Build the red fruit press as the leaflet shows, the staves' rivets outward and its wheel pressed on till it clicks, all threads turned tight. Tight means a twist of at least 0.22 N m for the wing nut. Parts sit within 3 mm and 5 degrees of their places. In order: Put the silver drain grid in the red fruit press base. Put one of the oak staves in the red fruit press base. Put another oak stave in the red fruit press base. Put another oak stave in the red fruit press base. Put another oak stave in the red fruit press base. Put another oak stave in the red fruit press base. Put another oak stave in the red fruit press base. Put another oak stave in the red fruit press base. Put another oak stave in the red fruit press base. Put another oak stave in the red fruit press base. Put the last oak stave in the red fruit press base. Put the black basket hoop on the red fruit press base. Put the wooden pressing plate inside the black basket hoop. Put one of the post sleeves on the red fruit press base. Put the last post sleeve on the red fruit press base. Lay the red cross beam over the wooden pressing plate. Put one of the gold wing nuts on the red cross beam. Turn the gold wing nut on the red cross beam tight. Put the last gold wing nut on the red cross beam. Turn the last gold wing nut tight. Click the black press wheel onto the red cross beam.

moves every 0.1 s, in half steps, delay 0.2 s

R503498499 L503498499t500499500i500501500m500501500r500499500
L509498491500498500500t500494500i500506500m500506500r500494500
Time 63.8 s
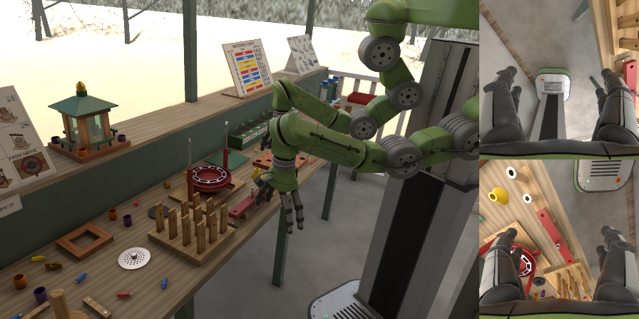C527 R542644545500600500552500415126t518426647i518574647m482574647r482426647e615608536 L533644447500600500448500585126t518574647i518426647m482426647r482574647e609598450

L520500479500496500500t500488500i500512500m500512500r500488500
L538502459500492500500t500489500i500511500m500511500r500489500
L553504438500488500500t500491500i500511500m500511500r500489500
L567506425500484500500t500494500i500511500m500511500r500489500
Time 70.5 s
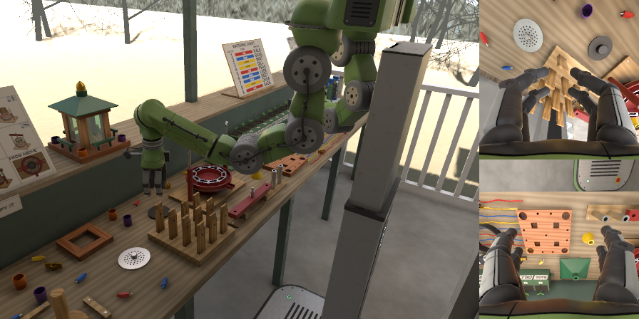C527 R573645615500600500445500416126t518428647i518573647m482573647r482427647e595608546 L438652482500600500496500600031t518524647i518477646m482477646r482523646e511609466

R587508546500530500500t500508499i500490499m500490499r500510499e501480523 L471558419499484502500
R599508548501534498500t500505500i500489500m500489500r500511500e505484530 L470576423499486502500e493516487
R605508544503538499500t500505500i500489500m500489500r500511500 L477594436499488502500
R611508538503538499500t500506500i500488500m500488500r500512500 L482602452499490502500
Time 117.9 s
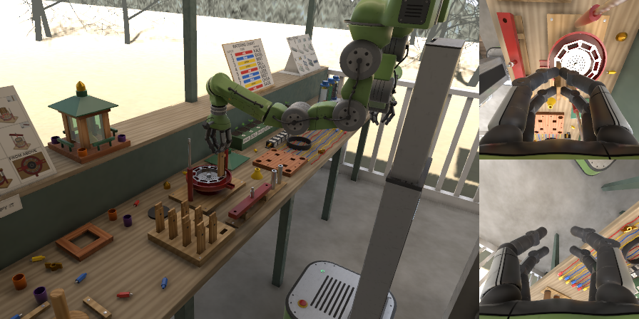C527 R692651672500600500402500482036t518474647i518526647m482526647r482474647e656605606 L485645551500600500417500555000t518506646i518493646m482490647r482509647e554599521

hold
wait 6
L499506497499498497500
L499514497
L499518497499500497500
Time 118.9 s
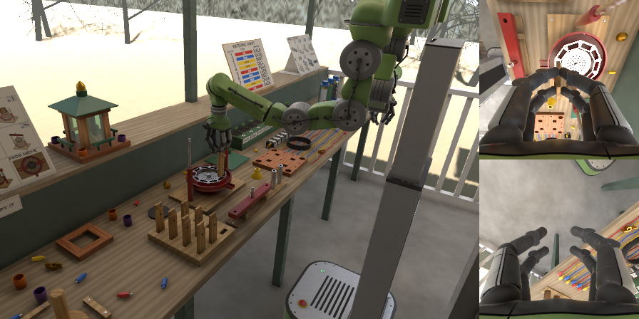C527 R692651672500600500402500482036t518474647i518526647m482526647r482474647e656605606 L485645551500600500417500555000t518506646i518493646m482490647r482509647e554599521

L499514497
L499512497
L501512498
hold
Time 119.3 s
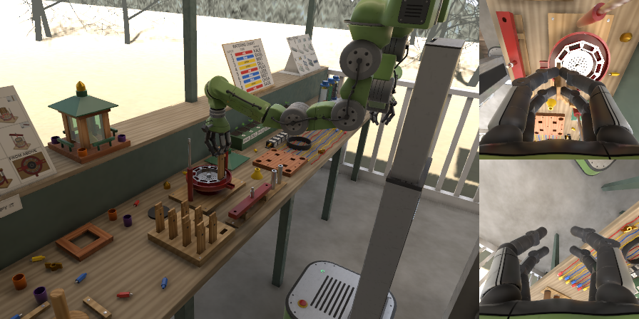C527 R692651672500600500402500482036t518474647i518526647m482526647r482474647e656605606 L485648551503600499416502555000t518506646i518493646m482490647r482509647e553600521

hold
hold
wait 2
L502508496
L502516496
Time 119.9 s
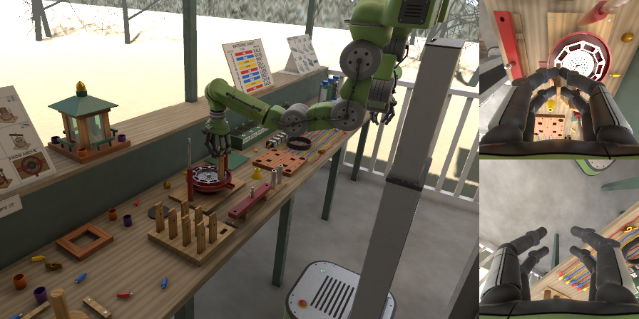C527 R692651672500600500402500482036t518474647i518526647m482526647r482474647e656605606 L485650551502600499416502555000t518506646i518493646m482490647r482509647e553601521

L502518496
L501514498
L501508498t500501499i500500499m500505498r500496498
Lt500506500i500495500m500499499r500502499
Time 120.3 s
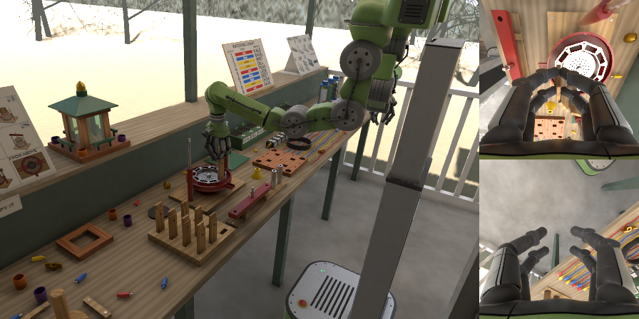C527 R693651672500600500402500482036t518474647i518526647m482526647r482474647e656605606 L485653551502600499416502555000t518506646i518493646m482490647r482509647e553602521

Lt500508501i500492501m500495500r500506500
Lt500507501m500494499r500506499
Lr500505500
Lm500498500r500502500
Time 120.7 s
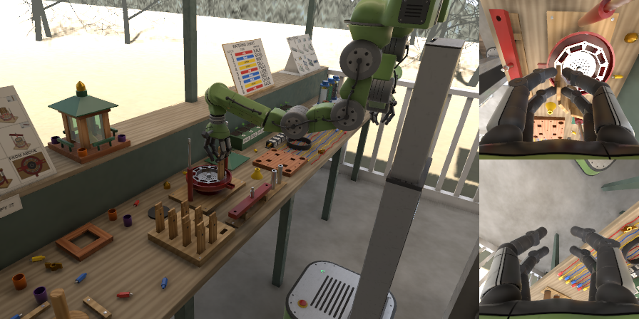C527 R693651672500600500402500482036t518474647i518526647m482526647r482474647e656605606 L485653551502600499416502555011t518514647i518487646m482486647r482514647e553602521

Li500499500
L501496498
L501484498
L502468496
L501460489
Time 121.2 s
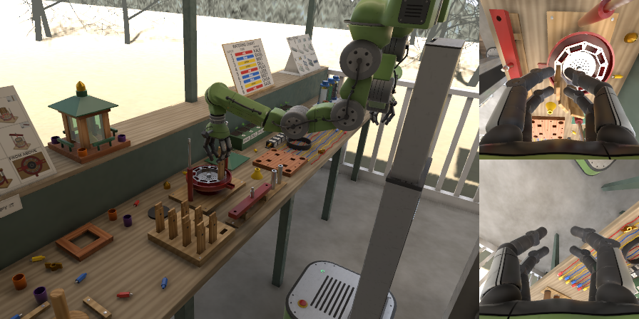C527 R692651672500600500402500482036t518474647i518526647m482526647r482474647e656605606 L485653551502600499416502555014t518515647i518485647m482484647r482516647e553602521

L501464478t500502500i500498500m500499500r500501500
L503480456
L504498432
L504510407500500500500
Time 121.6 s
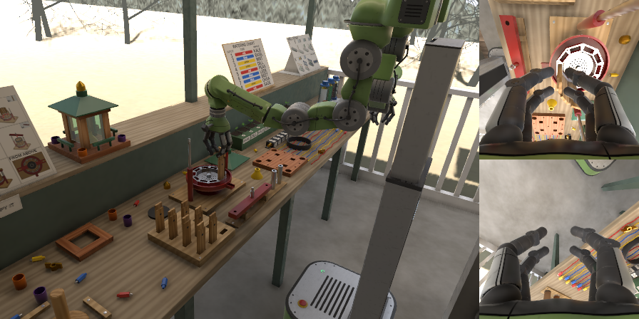C527 R693651672500600500402500482036t518474647i518526647m482526647r482474647e656605606 L485646548502600500416502555016t518516647i518484646m482484647r482516647e553599520

L504512394
L505514387
L505514387499500502500
L506516386
